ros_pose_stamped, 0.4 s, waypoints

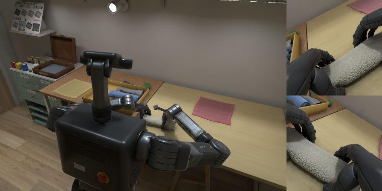R 550 -65 768, -3 27 -96, 98 22 3, 67, tips 15 5 124, 21 89 126, 4 84 125, -12 85 122, -27 81 109. L 542 48 768, 1 -27 -96, -100 6 -3, 64, tips 15 -9 124, 21 -89 126, 4 -86 125, -13 -85 122, -27 -84 109. Base. Camera -392 -356 1602, 77 35 -54, 41 -91 -1
right_pose: {position: {x: 0.5496, y: -0.0647, z: 0.7684}, orientation: {x: -0.618, y: -0.774, z: -0.096, w: 0.097}}
right_gripper: {position: 0.0670}
right_thumb: {thumb_x: 0.0148, thumb_y: 0.0048, thumb_z: 0.1244}
right_index: {index_x: 0.0210, index_y: 0.0890, index_z: 0.1257}
right_middle: {middle_x: 0.0040, middle_y: 0.0844, middle_z: 0.1253}
right_ring: {ring_x: -0.0122, ring_y: 0.0847, ring_z: 0.1217}
right_little: {little_x: -0.0275, little_y: 0.0810, little_z: 0.1094}
left_pose: {position: {x: 0.5415, y: 0.0476, z: 0.7682}, orientation: {x: 0.677, y: -0.723, z: 0.104, w: 0.091}}
left_gripper: {position: 0.0636}
left_thumb: {thumb_x: 0.0151, thumb_y: -0.0089, thumb_z: 0.1242}
left_index: {index_x: 0.0207, index_y: -0.0894, index_z: 0.1258}
left_middle: {middle_x: 0.0038, middle_y: -0.0857, middle_z: 0.1254}
left_ring: {ring_x: -0.0129, ring_y: -0.0851, ring_z: 0.1218}
left_little: {little_x: -0.0274, little_y: -0.0841, little_z: 0.1092}
base: {forward: 0.0000, left: 0.0000, turn_left: 0.000}

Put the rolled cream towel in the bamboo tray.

right_pose: {position: {x: 0.5502, y: -0.0648, z: 0.7702}, orientation: {x: -0.619, y: -0.774, z: -0.096, w: 0.097}}
right_gripper: {position: 0.0344}
right_thumb: {thumb_x: 0.0148, thumb_y: 0.0222, thumb_z: 0.1246}
right_index: {index_x: 0.0210, index_y: 0.0710, index_z: 0.1258}
right_middle: {middle_x: 0.0041, middle_y: 0.0654, middle_z: 0.1254}
right_ring: {ring_x: -0.0122, ring_y: 0.0655, ring_z: 0.1217}
right_little: {little_x: -0.0276, little_y: 0.0627, little_z: 0.1094}
left_pose: {position: {x: 0.5417, y: 0.0480, z: 0.7684}, orientation: {x: 0.677, y: -0.723, z: 0.102, w: 0.095}}
left_gripper: {position: 0.0316}
left_thumb: {thumb_x: 0.0152, thumb_y: -0.0250, thumb_z: 0.1244}
left_index: {index_x: 0.0207, index_y: -0.0713, index_z: 0.1255}
left_middle: {middle_x: 0.0038, middle_y: -0.0660, middle_z: 0.1255}
left_ring: {ring_x: -0.0129, ring_y: -0.0654, ring_z: 0.1218}
left_little: {little_x: -0.0275, little_y: -0.0635, little_z: 0.1091}
base: {forward: -0.0002, left: 0.0004, turn_left: 0.000}
